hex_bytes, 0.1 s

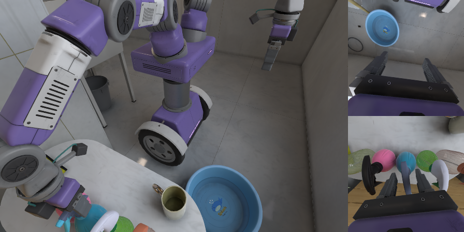R -258 433 140, 0 100 1, 98 0 -22, 50. L 339 258 568, 0 100 0, 47 0 88, 94. Camera 1025, -2 68 73, 100 2 0

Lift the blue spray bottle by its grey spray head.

80580386C80080080077D800800800800800800000
